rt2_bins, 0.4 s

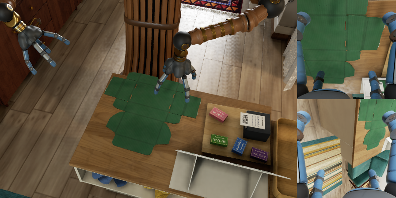R 563 -395 1081, 4 57 -82, 74 53 40, 195, tips 0 -110 179, 110 0 179, 0 110 179, -110 0 179. L 539 236 993, 0 -3 -100, -62 78 -2, 195, tips 0 110 179, 110 0 179, 0 -110 179, -110 0 179. Base. Camera 1537 283 2119, -61 -11 -78, -19 98 1

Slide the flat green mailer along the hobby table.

0 128 128 99 128 128 128 0 128 128 128 128 128 128 128 128 128 128 128 128 128 128 99 128 128 128 0 128 128 128 128 128 128 128 128 128 128 128 128 128 128 128
